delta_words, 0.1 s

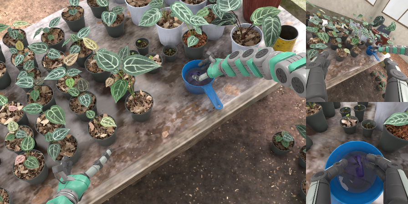R 106 1265 959, -60 69 41, 56 0 83, 45, tips 0 -31 146, 12 30 146, -12 30 147. L -268 985 445, 16 39 91, 92 -39 1, 126, tips 0 75 145, 12 -74 147, -12 -74 147. Camera 1355, -6 84 54, 100 7 0

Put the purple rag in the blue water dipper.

R right 3 up 22 near 4 tipleft 1 open 10t500493500i500507500m500507500 L right 0
